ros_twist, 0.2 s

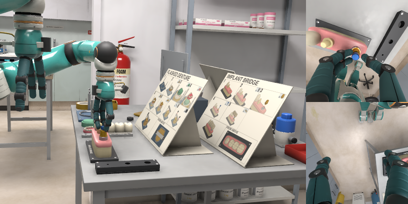R 323 -184 256, 0 0 -100, 0 100 0, 126, tips 0 -75 146, 12 74 147, -12 74 147. L 469 151 111, -1 0 -100, 45 -90 0, 20, tips 0 19 146, 12 -18 146, -12 -18 147. Base. Camera 527 -964 398, 9 98 -18, 100 -8 5

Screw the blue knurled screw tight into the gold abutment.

right_twist: {linear: {x: 0.000, y: 0.000, z: 0.000}, angular: {x: 0.00, y: 0.00, z: 0.00}}
right_gripper: {position: 0.126}
right_thumb: {thumb_x: 0.000, thumb_y: 0.000, thumb_z: 0.000}
right_index: {index_x: 0.000, index_y: 0.000, index_z: 0.000}
right_middle: {middle_x: 0.000, middle_y: 0.000, middle_z: 0.000}
left_twist: {linear: {x: 0.005, y: 0.004, z: 0.002}, angular: {x: 0.04, y: 0.00, z: 2.00}}
left_gripper: {position: 0.020}
left_thumb: {thumb_x: 0.000, thumb_y: 0.000, thumb_z: 0.000}
left_index: {index_x: 0.000, index_y: 0.000, index_z: 0.000}
left_middle: {middle_x: 0.000, middle_y: 0.000, middle_z: 0.000}
cmd_vel: {linear: {x: 0.000, y: 0.000}, angular: {z: 0.00}}
